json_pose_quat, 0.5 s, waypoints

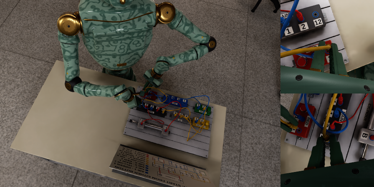R 390 58 951, -1 54 -84, 100 0 -1, 10. L 310 120 921, 28 -44 -85, -85 -52 -1, 10. Base. Camera 830 -143 2083, -39 17 -90, 23 97 9
{"right": {"position": [0.390, 0.058, 0.951], "rotation": [0.203, -0.678, -0.678, -0.198], "gripper": 0.010}, "left": {"position": [0.310, 0.120, 0.921], "rotation": [0.129, 0.840, -0.471, 0.237], "gripper": 0.010}, "base": [0.000, 0.000, 0.000]}

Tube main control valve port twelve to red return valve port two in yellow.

{"right": {"position": [0.390, 0.063, 0.910], "rotation": [0.211, -0.677, -0.673, -0.212], "gripper": 0.000}, "left": {"position": [0.309, 0.119, 0.922], "rotation": [0.132, 0.839, -0.470, 0.240], "gripper": 0.000}}
